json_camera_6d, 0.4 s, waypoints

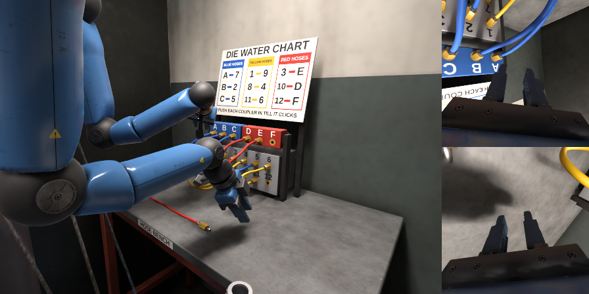R 67 183 667, 43 76 49, 24 -62 74, 30. L -72 -86 897, -8 28 96, -97 -25 -1, 30. Base. Camera 384, 1 -97 -22
{"right": {"position": [0.067, 0.183, 0.667], "rotation": [-0.868, 0.205, 0.452, 0.241, -0.622, 0.745], "gripper": 0.030}, "left": {"position": [-0.072, -0.086, 0.897], "rotation": [-0.237, 0.926, -0.293, -0.968, -0.251, -0.009], "gripper": 0.030}, "base": [0.000, 0.000, 0.000]}

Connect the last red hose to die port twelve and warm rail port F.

{"right": {"position": [0.024, 0.187, 0.662], "rotation": [-0.796, 0.215, 0.567, 0.437, -0.444, 0.782], "gripper": 0.030}, "left": {"position": [-0.202, -0.035, 0.941], "rotation": [0.065, 0.942, -0.329, -0.953, -0.040, -0.302], "gripper": 0.030}, "base": [0.000, 0.000, 0.000]}
